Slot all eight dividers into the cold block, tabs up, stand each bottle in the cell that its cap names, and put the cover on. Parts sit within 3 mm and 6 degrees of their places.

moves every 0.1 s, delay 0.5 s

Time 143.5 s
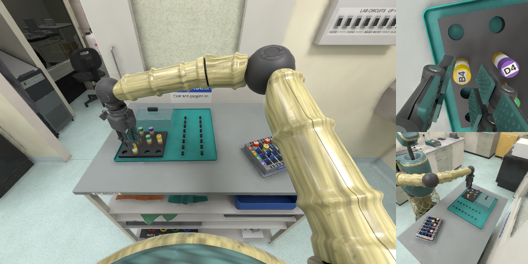C541 R431618363500600500543500590029e547536342 E511542

hold
R500500500500499500488
hold
R500500500500500500500
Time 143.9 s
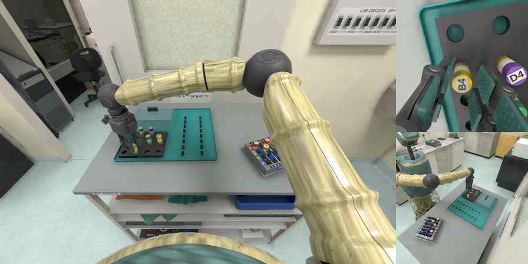C541 R431621363500600500543500590029e547537343 E511542

hold
hold
R500499500500500500497
hold
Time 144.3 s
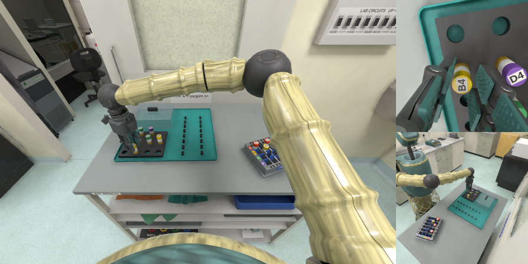C541 R431621363500600500543500590019e547537343 E511542

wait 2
R500492500
R503484500
R513478500
R526477499
R540480500
R549486501
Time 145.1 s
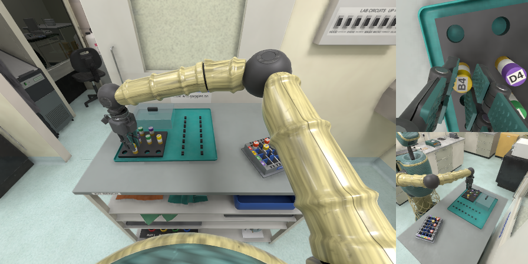C541 R431620363500600500543500590019e547536343 E511542

R552491501e551496496
R552493501
R551495501
R552495500
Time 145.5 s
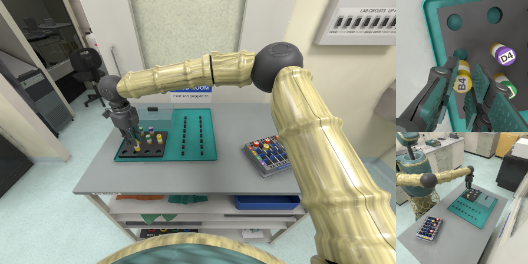C541 R439611363500600500543500590019e558531341 E511542

R553495501
R552496501
R552496501
R552495501
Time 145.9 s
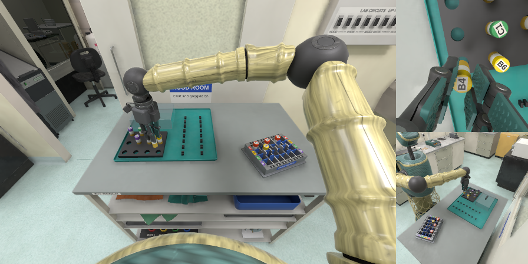C541 R462607363499600500543500590019e580529338 E511542

R553495501e547504481
R553496501
R552496501
R551496500
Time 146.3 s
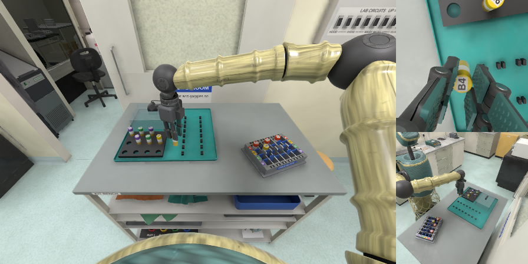C541 R485605363499600500543500590019e602527332 E511542

R551495500
R552495501e541507472
R552495501e539508471
R552495501e536507470
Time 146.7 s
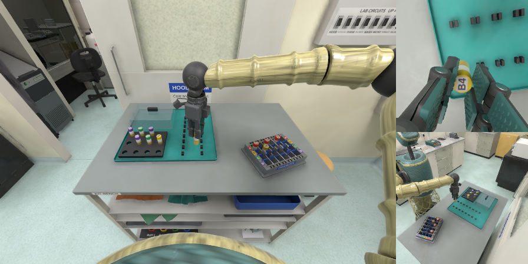C541 R508604363499600500543500590019e622529322 E511542

R551495501e534507470
R551496501e532508469
R551496501e531508468
R552496501e529509468
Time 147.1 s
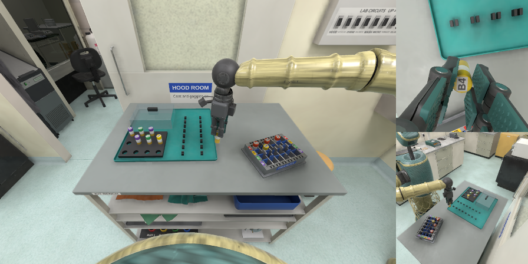C541 R531602363499600500543500590019e641532310 E511542

R552496501e527510468
R551497501e524511470
R548499501
R544501500
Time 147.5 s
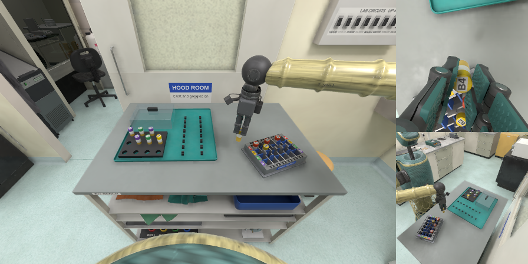C541 R554599364499600500543501590019e656535296 E511542

R536504500
R527507501
R516508501
R506507500
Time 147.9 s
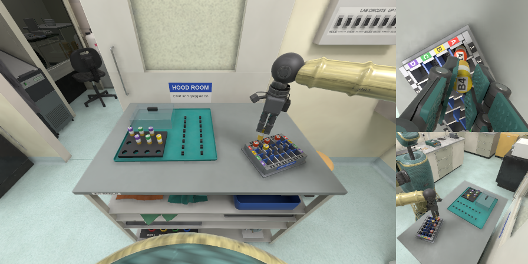C541 R577598364499600500543501590019e667540282 E511542

R501503500
hold
R499500500
hold
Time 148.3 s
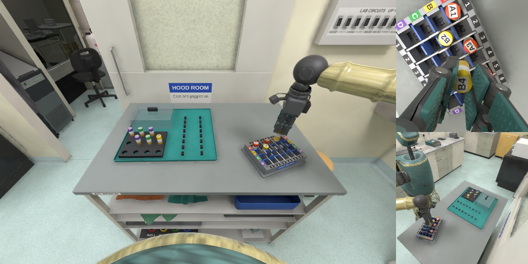C541 R592601364499600500543501590019e672544274 E511542

hold
hold
hold
R499499500
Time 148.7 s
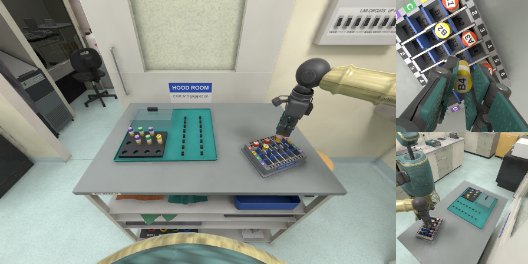C541 R593602364500600500543501590019e672544274 E511542

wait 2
R499500500
hold
R499503500
R500509499
R500514499
R500516500
R499517500
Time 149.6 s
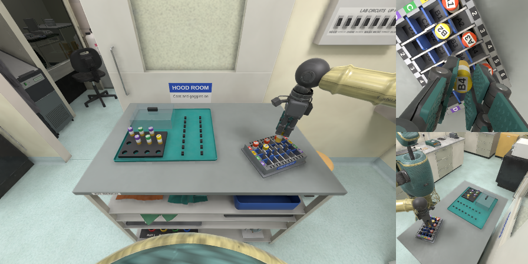C541 R592602364500600500543501590019e672544274 E511542

R499517500e503510500
R500517500
R500518500500500501500
R499516500
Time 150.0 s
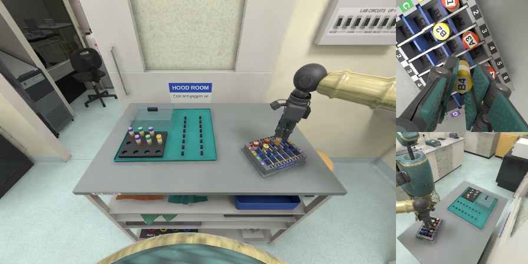C541 R592608364500600499543501590019e672546275 E511542

R499512499
R499507499
hold
hold
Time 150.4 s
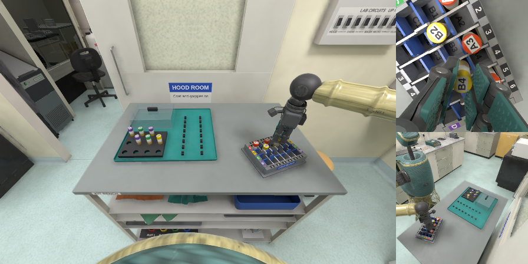C541 R592616364499600499543501590019e673549275 E511542

R499500500500500500510
hold
hold
hold
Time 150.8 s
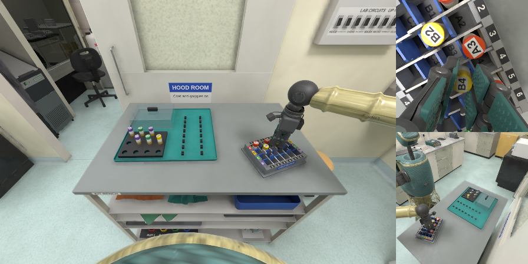C541 R592619364499600500543501590019e673551275 E511542

R499498500
R499491500
R496484500
R481481502
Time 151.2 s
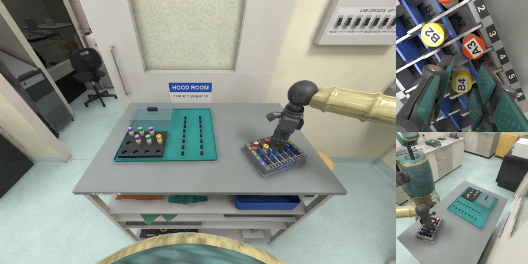C541 R592619364499600500543501590029e673551276 E511542

R463482504
R451487505e478486532
R446492505e475489536
R446496505e472490537
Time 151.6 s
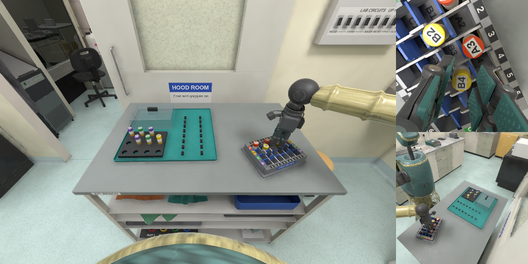C541 R592616364499600500543501590029e673549275 E511542

R446498505e470491537
R445499505e468491536
R445499506e465490536
R445499506e464491534
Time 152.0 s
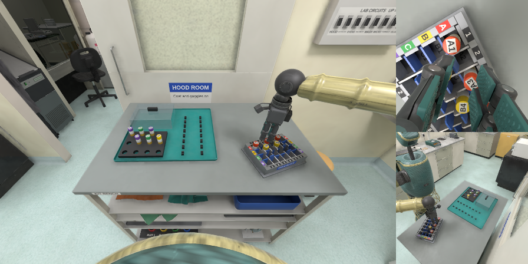C541 R573610366499600500543501590029e664543288 E511542

R446500505e462493533
R446500505e460494532
R446499506501500500500e458494531
R445499505e457495529
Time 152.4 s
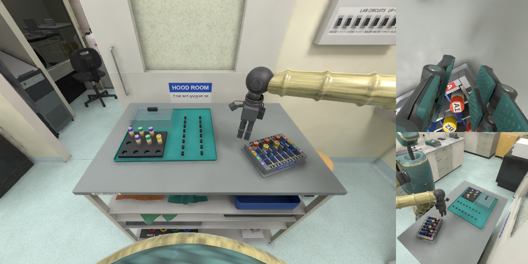C541 R548609369500600500543501590029e649539305 E511542

R445500505e456496527
R446500505e455497525
R446499505e454497523
R446499505e453498521
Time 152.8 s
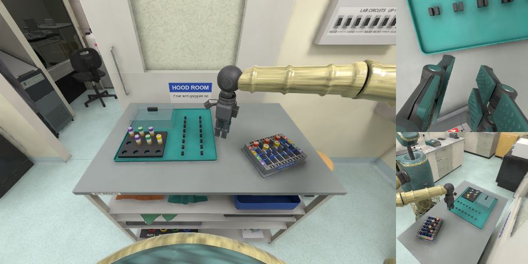C541 R525609371500600500543500590029e631535319 E511542

R445500505e452500520
R446501506
R447501506
R449503505
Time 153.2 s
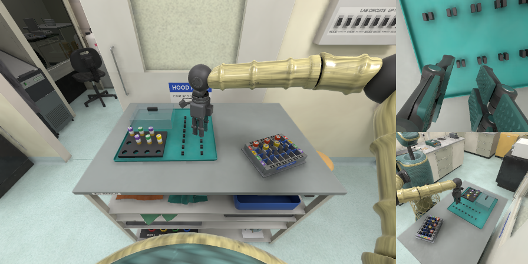C541 R500609374500600500543500590029e611534330 E511542

R452505504
R460508504
R471509503
R483509502
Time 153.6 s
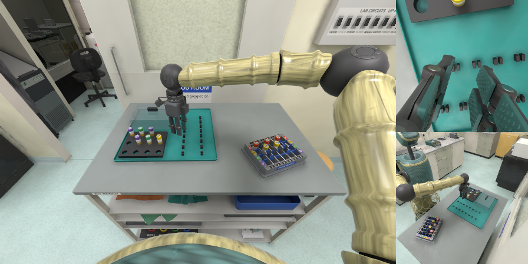C541 R476609376500600500543500590029e589534339 E511542

R492508501
R498504501500500500500
hold
hold
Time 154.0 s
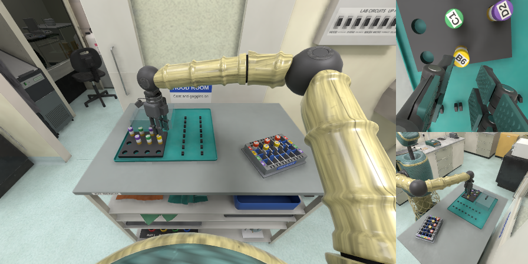C541 R459613378500600500543500590029e572536342 E511542

hold
hold
hold
R501500500
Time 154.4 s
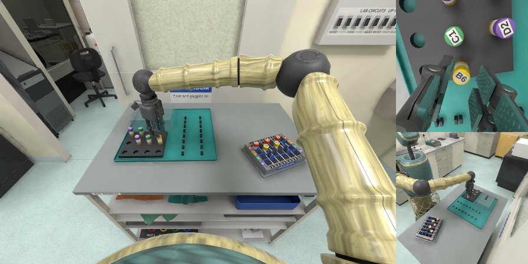C541 R457615378500600500543500590029e569537343 E511542

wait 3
R500505499
R501509499
R501512500
R500512500
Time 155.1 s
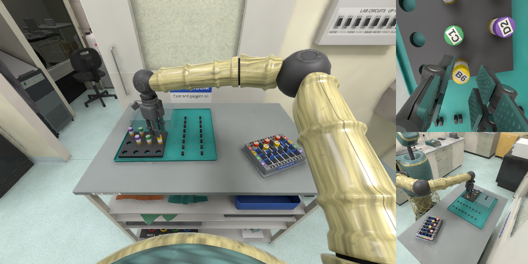C541 R457615378500600500543500590029e570537343 E511542

R500510499
R500506500
R500502500
hold
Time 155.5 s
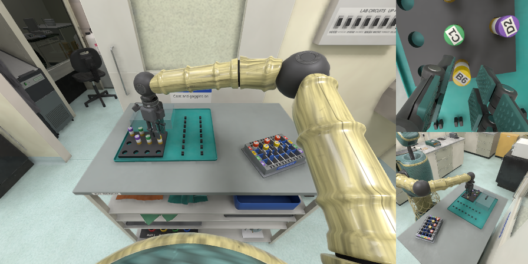C541 R457618378500600500543500590029e570539343 E511542

hold
R500499500500500500487
R500500500
hold
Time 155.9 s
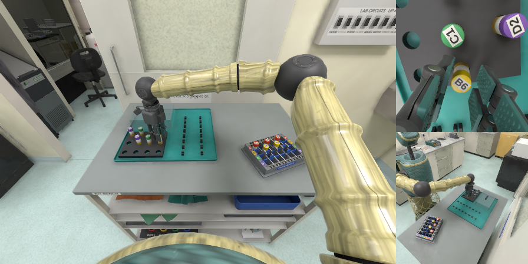C541 R457621378500600500543500590029e570540344 E511542

hold
hold
R500500500500500500496
hold
hold
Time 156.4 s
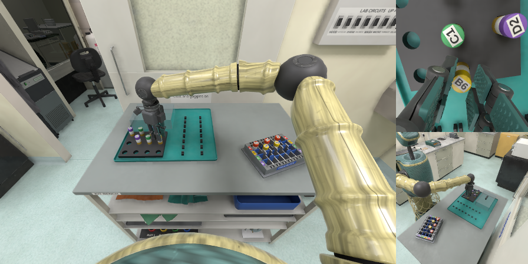C541 R457621378500600500543500590020e570540344 E511542

R500492500
R502484500
R513477499
R526476498
R540479498
R548486497e546495489
R551490497
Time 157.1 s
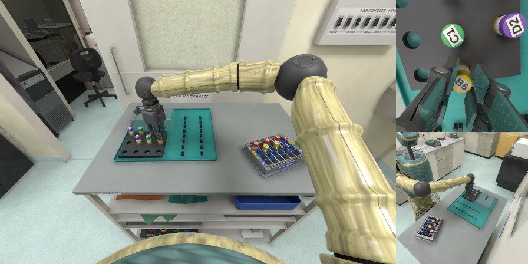C541 R457619378500600500543500590019e570538343 E511542

R552492497
R552492497
R553493497
R552494497
